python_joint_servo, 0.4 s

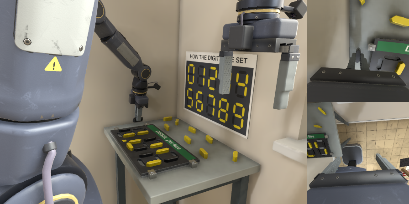R joints -24 14 -5 91 -18 83 22, 422 -169 277, 0 0 -100, 0 -100 0, 110. L joints 16 34 -14 90 -29 45 -10, 465 469 37, 1 21 -98, -4 -98 -21, 13. Torso joints 535. Base. Camera 102 -439 360, 42 87 -25, 90 -44 0
right.servo_j([-0.413, 0.236, -0.094, 1.580, -0.312, 1.447, 0.378])
right.gripper.move(0.110)
left.servo_j([0.284, 0.596, -0.243, 1.572, -0.513, 0.783, -0.182])
left.gripper.move(0.013)
torso.move(0.535)
base.move(0.000, 0.000, 0.000)

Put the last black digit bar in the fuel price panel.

left.servo_j([0.260, 0.503, -0.191, 1.701, -0.427, 0.810, -0.167])
left.gripper.move(0.000)
base.move(0.000, 0.000, -0.001)
